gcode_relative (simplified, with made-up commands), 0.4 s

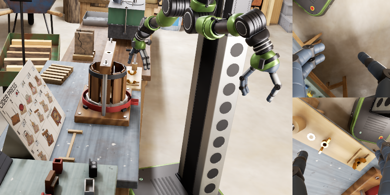R 108 -434 89, 0 13 -99, -36 93 12, 126, tips 0 -75 145, 12 74 146, -12 74 146. L 38 508 360, 0 0 -100, -60 80 0, 63, tips 0 41 145, 12 -39 146, -12 -39 146. Base. Camera 838 1478 905, -35 -83 -44, -93 35 8

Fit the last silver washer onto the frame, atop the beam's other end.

T1 G91 G1 X-1.6 Y0.2 Z-17.9 A-0.1 B1.1 C-2.7 S126.1
T2 G91 G1 X-0.1 Y-0.4 Z0.2 A0.0 B0.0 C0.0 S63.5
